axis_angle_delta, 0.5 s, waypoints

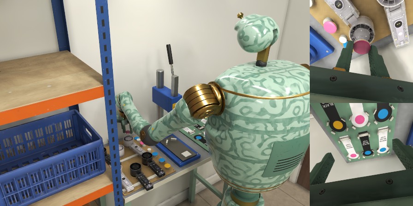R 428 -117 155, 37 8 -93, -20 98 0, 110. L 546 360 81, 14 -10 -98, 57 82 0, 30. Base. Camera -699 732 930, 81 -35 -47, -39 -92 0

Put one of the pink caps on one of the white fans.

right position: 0.0 0.0 0.0
left position: 0.0 -0.1 -3.5; rotation: 0.14 -0.72 0.68 0.7; gripper: 2.5
base: 0.0 0.0 0.0
